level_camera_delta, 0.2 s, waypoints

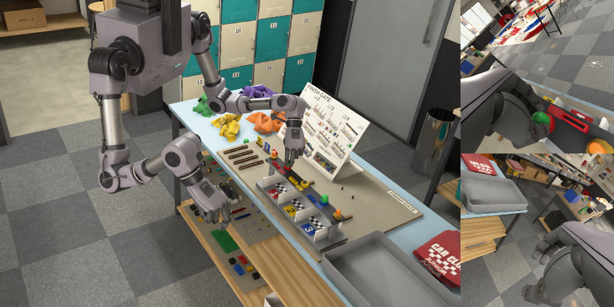R -11 879 942, 0 100 0, 86 0 -51, 43, tips 15 18 124, 23 76 125, 5 76 125, -11 40 65, -27 38 59. L 270 1021 1444, -1 100 -3, 1 3 100, 17, tips 16 -29 124, 22 -61 125, 5 -62 125, -12 -44 55, -28 -41 51. Base. Camera 1203, 2 57 82, 100 -4 0

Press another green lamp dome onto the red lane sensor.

R500500500500500500499t500500500i500501500m500500500r500500500l500500500 L500500500499500501484t501485496i499506498m500508497r500500500l500500500 B500500500
